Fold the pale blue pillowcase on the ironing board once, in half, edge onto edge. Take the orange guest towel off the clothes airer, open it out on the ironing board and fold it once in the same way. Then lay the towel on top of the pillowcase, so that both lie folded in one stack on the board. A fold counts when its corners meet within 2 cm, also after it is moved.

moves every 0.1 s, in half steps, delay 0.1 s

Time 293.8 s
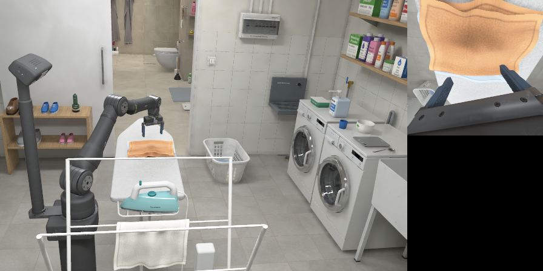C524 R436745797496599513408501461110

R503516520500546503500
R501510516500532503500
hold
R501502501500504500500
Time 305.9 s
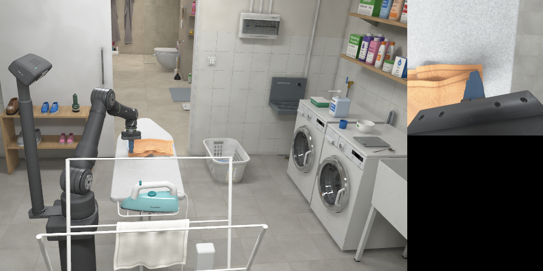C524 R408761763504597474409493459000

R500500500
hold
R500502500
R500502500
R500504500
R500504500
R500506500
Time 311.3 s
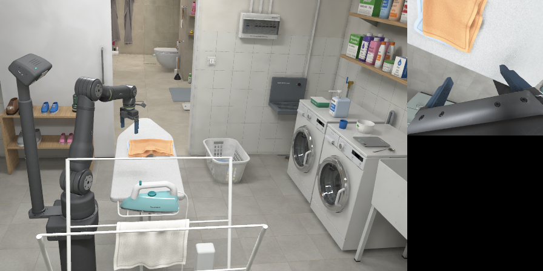C524 R409721749500600500580500441110

R521574504500444500500
R523584506500436500500
R524588505500432500500
R524588505500434500500
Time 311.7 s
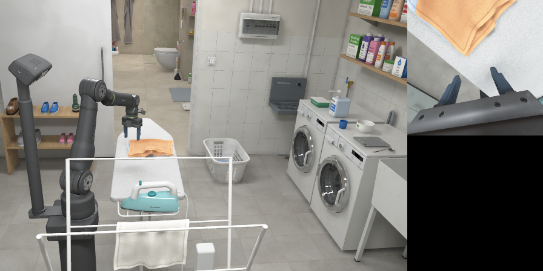C524 R413736750499600500597501477070

R524588505501436499500
R517580506501450499500
R511570506500468500500
R507558504500484500500
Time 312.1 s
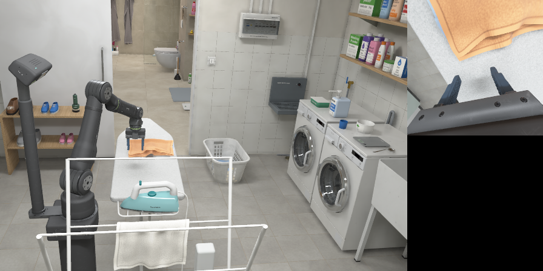C524 R417753751500600500599500517070

R503550503
R500542503
R500536503
R500524503
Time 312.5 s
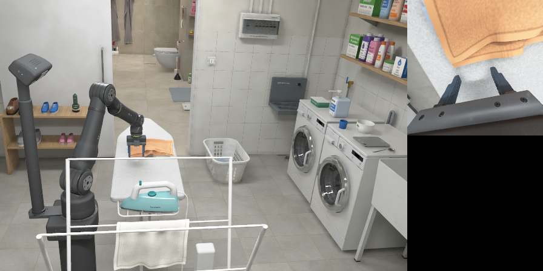C524 R418763752500600500598500521070

hold
hold
hold
R499500507
R497500514
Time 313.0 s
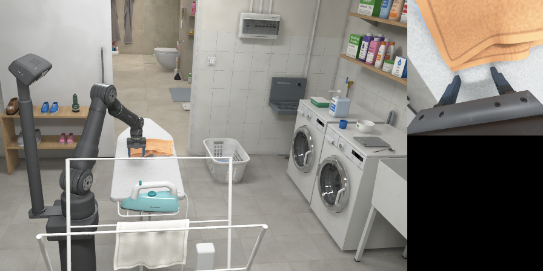C524 R418765752500600500598500521070

R497500520
R497498520
R497500520
R497500520
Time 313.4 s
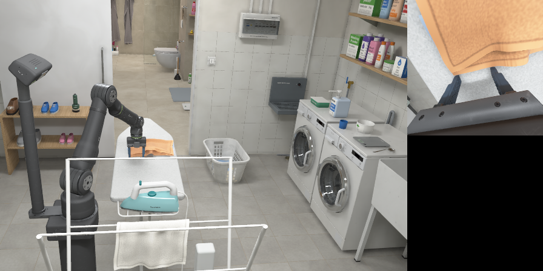C524 R417765756500600500598500521070

R497500520
R497500517499498499500
R498500510
R500500503500500500500
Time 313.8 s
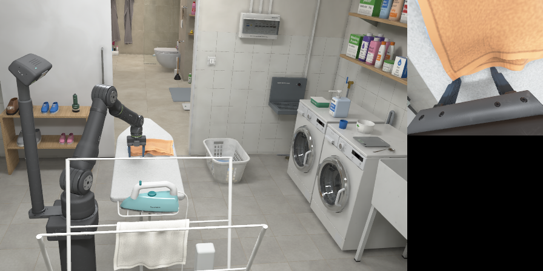C524 R417765760500600499598500522070

hold
hold
hold
R502484490
R502466479503500500500
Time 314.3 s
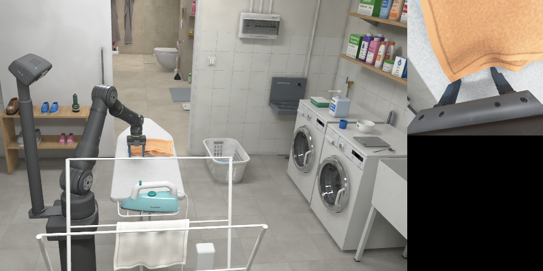C524 R417765760500600499598500522070

R502436476503502500500
R499416479500508500500
R493408482499526501500
R486412483500546500500
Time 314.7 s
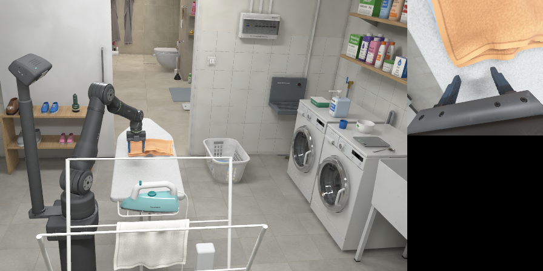C524 R417751755500600501598500518070

R483416483500558500500
R482422484500560500500
R485428484499558501500
R483432486499554501500
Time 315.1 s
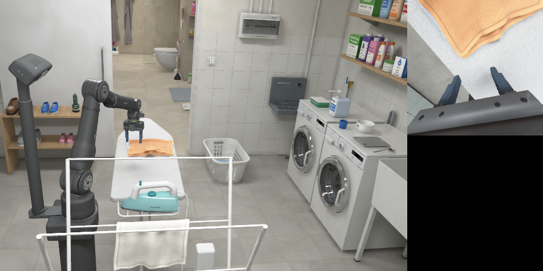C524 R413735752500600501598500478070

R487444487500544500500
R489458491500534500500
R494476494500520500500
R497490500
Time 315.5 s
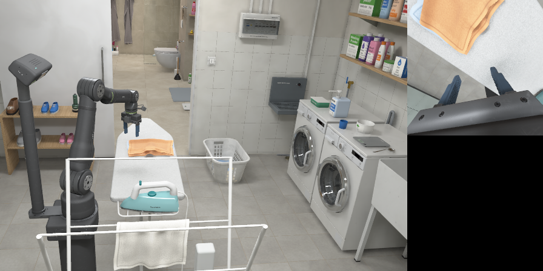C524 R411724749500600501587500450070

hold
hold
hold
hold
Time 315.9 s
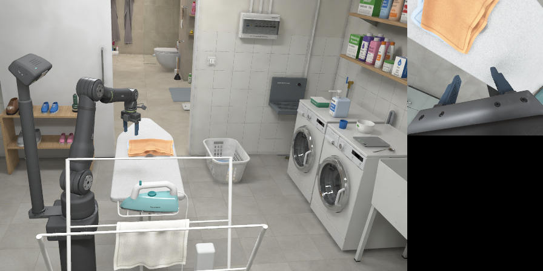C524 R411723749500600501586500449070

hold
hold
hold
hold
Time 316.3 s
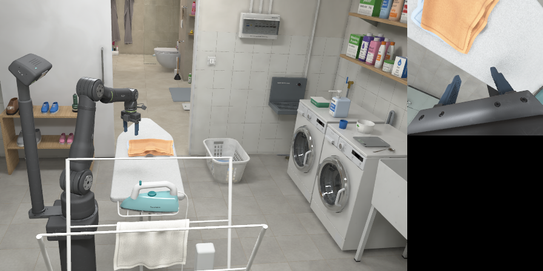C524 R411723749500600501586500449070

hold
hold
hold
hold
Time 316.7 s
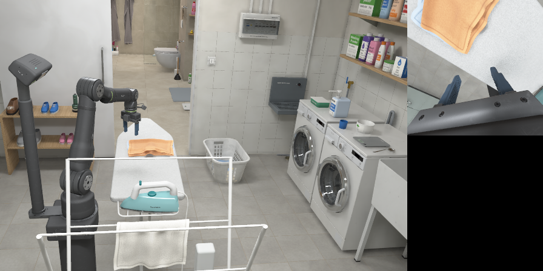C524 R411723749500600501586500449070

done
